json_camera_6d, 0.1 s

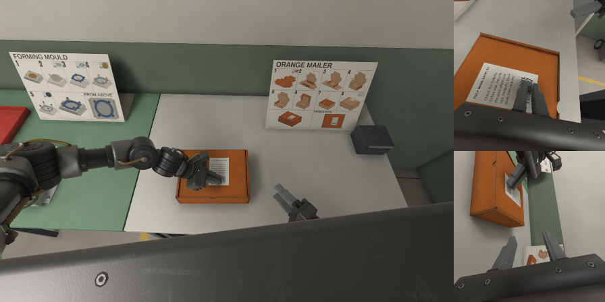R 165 134 644, -55 -60 58, -12 -64 -76, 50. L -33 105 740, 71 35 61, 0 87 -50, 10. Base. Head -7 60. Camera 791, 0 -50 -87
{"right": {"position": [0.165, 0.134, 0.644], "rotation": [-0.826, 0.490, -0.278, -0.121, -0.636, -0.762], "gripper": 0.050}, "left": {"position": [-0.033, 0.105, 0.740], "rotation": [0.703, -0.355, -0.616, 0.004, 0.869, -0.495], "gripper": 0.010}, "base": [0.000, 0.000, 0.000], "head": [-0.120, 1.050]}

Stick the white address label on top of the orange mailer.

{"right": {"position": [0.164, 0.133, 0.644], "rotation": [-0.826, 0.490, -0.278, -0.121, -0.637, -0.762], "gripper": 0.050}, "left": {"position": [-0.035, 0.099, 0.730], "rotation": [0.708, -0.355, -0.610, 0.004, 0.867, -0.499], "gripper": 0.010}, "base": [0.000, 0.000, 0.000], "head": [-0.122, 1.048]}
